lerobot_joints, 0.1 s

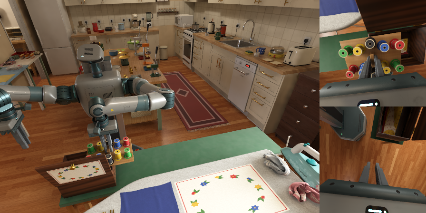R joints 143 63 -121 119 -63 94 -40, 455 -368 1035, 0 1 -100, 100 1 0, 20. L joints 102 18 -83 100 103 -98 82, 550 14 973, 0 0 -100, -3 -100 0, 13. Torso joints 575. Base. Camera 1237 111 1633, -81 22 -54, 28 96 -3
{"right_j1.pos": 142.5, "right_j2.pos": 63.3, "right_j3.pos": -120.8, "right_j4.pos": 119.3, "right_j5.pos": -62.7, "right_j6.pos": 94.3, "right_j7.pos": -39.8, "right_grip.pos": 15, "left_j1.pos": 101.7, "left_j2.pos": 18.1, "left_j3.pos": -83.1, "left_j4.pos": 100.5, "left_j5.pos": 102.7, "left_j6.pos": -98.4, "left_j7.pos": 82.2, "left_grip.pos": 11, "t1.pos": 574.9, "forward.pos": 0.0, "left.pos": 0.0, "turn_left.pos": 0.0}

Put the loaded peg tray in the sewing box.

{"right_j1.pos": 142.5, "right_j2.pos": 63.3, "right_j3.pos": -120.7, "right_j4.pos": 119.3, "right_j5.pos": -62.7, "right_j6.pos": 94.2, "right_j7.pos": -39.8, "right_grip.pos": 15, "left_j1.pos": 101.9, "left_j2.pos": 14.7, "left_j3.pos": -83.3, "left_j4.pos": 97.7, "left_j5.pos": 102.4, "left_j6.pos": -97.9, "left_j7.pos": 82.8, "left_grip.pos": 0, "t1.pos": 575.1, "forward.pos": 0.0, "left.pos": 0.0, "turn_left.pos": 0.0}
